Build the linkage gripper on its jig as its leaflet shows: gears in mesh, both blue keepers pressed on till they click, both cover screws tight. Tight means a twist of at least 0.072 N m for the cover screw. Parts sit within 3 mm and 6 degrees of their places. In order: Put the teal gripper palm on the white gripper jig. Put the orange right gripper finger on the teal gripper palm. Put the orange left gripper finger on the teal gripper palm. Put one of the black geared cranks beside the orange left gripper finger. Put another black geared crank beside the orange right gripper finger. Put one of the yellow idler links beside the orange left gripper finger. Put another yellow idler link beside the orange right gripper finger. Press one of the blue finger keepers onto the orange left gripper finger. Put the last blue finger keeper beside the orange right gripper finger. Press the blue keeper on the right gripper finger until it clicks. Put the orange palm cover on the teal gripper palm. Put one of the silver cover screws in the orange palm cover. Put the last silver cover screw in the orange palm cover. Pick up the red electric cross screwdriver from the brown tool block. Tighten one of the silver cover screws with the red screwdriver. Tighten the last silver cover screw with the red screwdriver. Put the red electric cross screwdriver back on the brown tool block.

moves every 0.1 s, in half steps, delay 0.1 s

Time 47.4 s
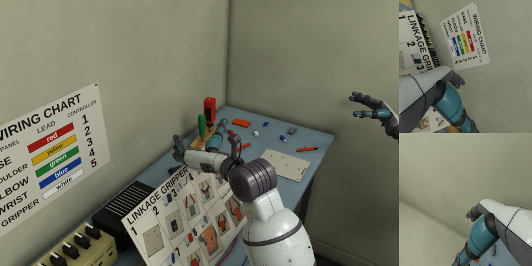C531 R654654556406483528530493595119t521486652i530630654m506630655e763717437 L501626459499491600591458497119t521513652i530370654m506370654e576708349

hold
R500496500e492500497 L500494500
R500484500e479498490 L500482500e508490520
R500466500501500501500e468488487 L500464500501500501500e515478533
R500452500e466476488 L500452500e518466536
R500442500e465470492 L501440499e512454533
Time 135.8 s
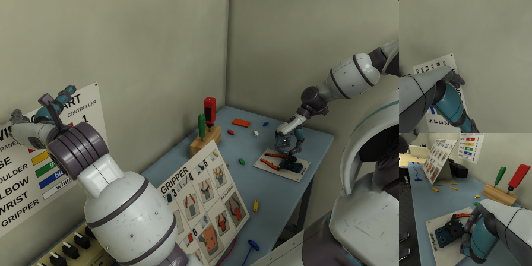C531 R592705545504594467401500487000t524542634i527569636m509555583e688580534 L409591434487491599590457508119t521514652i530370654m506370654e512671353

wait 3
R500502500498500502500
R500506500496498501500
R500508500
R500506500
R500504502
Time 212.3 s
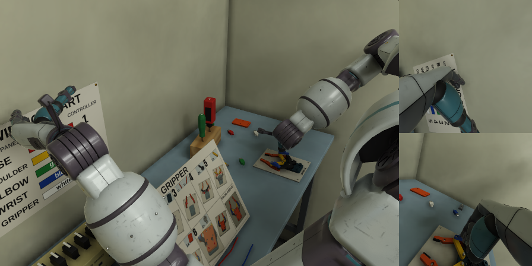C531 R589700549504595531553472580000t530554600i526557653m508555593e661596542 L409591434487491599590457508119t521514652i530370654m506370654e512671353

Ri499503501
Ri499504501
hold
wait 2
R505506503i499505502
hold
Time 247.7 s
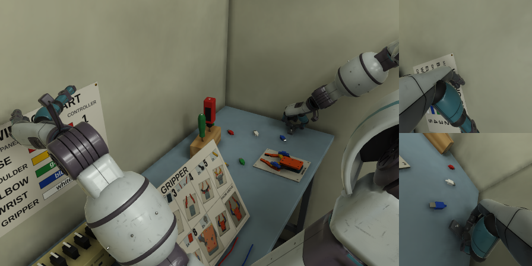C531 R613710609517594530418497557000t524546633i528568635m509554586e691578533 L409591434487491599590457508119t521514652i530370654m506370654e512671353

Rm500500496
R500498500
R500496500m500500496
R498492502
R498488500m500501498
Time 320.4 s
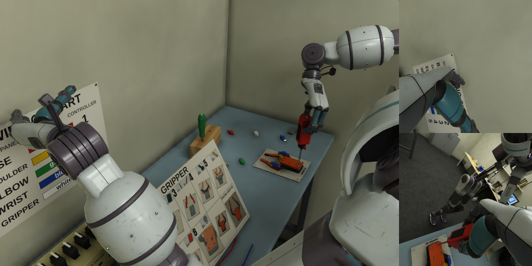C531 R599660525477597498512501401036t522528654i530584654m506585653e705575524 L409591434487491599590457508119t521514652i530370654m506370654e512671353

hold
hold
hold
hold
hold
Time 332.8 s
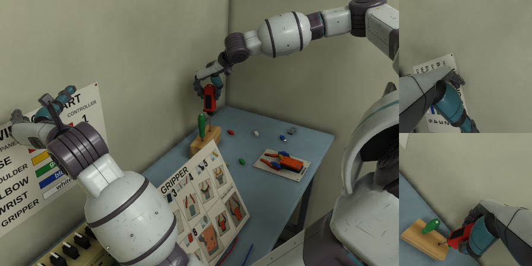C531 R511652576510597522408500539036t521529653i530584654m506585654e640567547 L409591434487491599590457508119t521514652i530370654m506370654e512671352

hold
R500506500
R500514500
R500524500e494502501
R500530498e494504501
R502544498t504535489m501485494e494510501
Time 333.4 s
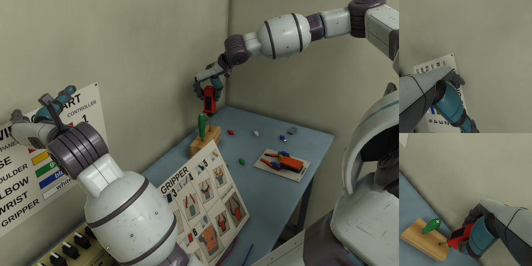C531 R511654576509597523408500538036t521529653i530584654m506585654e639568547 L409591434487491599590458508119t521514652i530370654m506370654e512671352

R505558503t506536488m501486496e491518502
R501542506e496514501
R500520502e496506499
R503514496t502536488m500487496e496504499
R503516496
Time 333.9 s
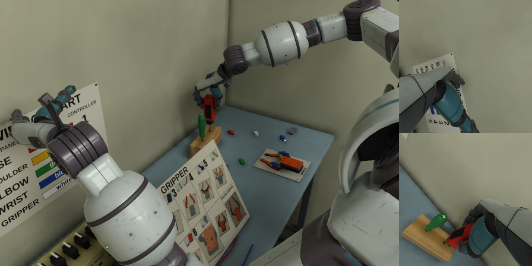C531 R511664576510597522408500538036t522529653i530585654m506586654e638571548 L409591435487491599590458508119t521514652i530370654m506370654e512671353

R500514498
R498506500
R500502500t501536488
hold
hold
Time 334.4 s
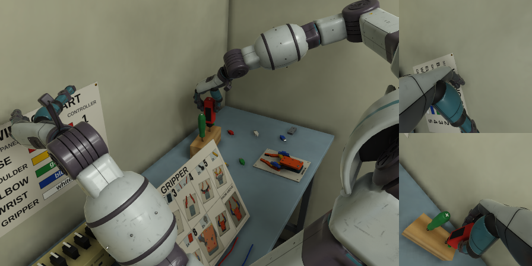C531 R511667576510597523408500538036t522529653i530585654m506586654e637572548 L409591434487491599590457508119t521514652i530370654m506370654e512671353

hold
hold
Rt500535489
R500500500t500518496i500489497m500493498
Rt501500500i500500501m500499500
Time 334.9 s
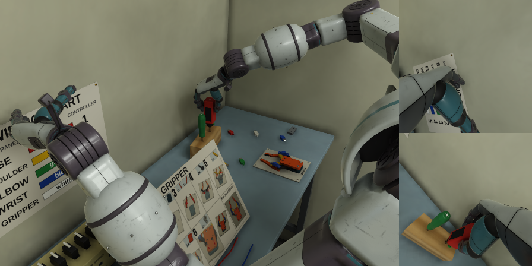C531 R511667576509597523408500538036t521529653i530585654m506586654e637572548 L409591434487491599590457508119t521514652i530370654m506370654e512671353

Rt501500500i500501500m500501500
Rt500500499i500501500
Rt500500499i500501499m500501499
Rm500501500
Rt500496500i500505500m500505500
Rt500493500i500509500m500508500
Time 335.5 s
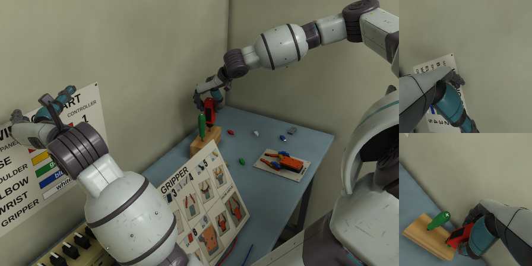C531 R511667576510597523408500538042t522526653i530587654m506588654e637572548 L409591434487491599590457508119t521514652i530370654m506370654e512671353

Rt500491500i500511500m500510500
Rt500492500i500509500m500509500
Rm500505500
hold
hold
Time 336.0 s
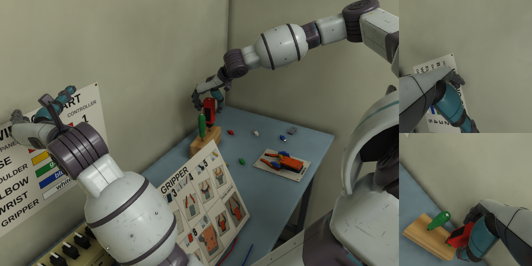C531 R511667576510597523408500538064t522516653i530600655m506600655e636572548 L409591434487491599590457508119t521514652i530370654m506370654e512671353

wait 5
R500498500
R502494500
R500486500
R500478500
R500466500
R500452500
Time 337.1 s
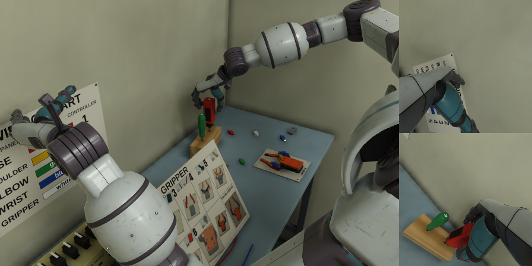C531 R511664575510597523408500538064t522515653i530600655m506600655e637571548 L409591434487491599590457508119t521514652i530370654m506370654e512671353

R500442500
R500436500e513474498
R500434500e511472498
R498436500
R498446500
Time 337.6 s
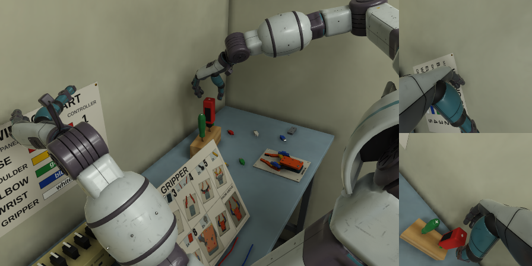C531 R511650576509597523408500538065t522515653i530600655m506600655e641566547 L409591434487491599590458508119t521514652i530370654m506370654e512671353

R500458502
R500470502
R500480502
R500486500
hold
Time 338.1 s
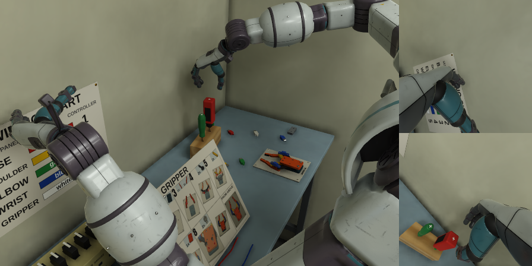C531 R511640576510597523408500538065t522515653i530600655m506600655e642563547 L409591434487491599590457508119t521514652i530370654m506370654e512671352

hold
hold
hold
hold
hold
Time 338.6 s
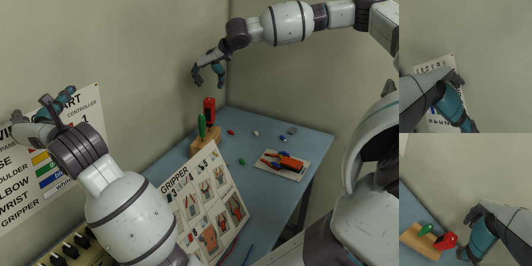C531 R511639575510597523408500538065t522515653i530600655m506600655e642563547 L409591434487491599590457508119t521514652i530370654m506370654e512671352

hold
hold
hold
hold
hold
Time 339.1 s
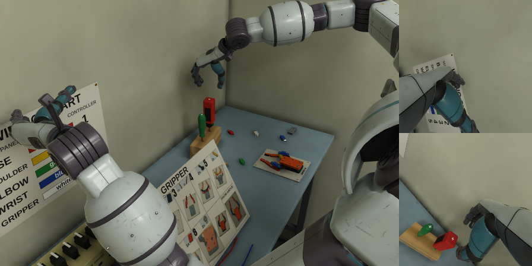C531 R511639575510597523408500538065t522515653i530600655m506600655e642563547 L409591434487491599590457508119t521514652i530370654m506370654e512671353

done
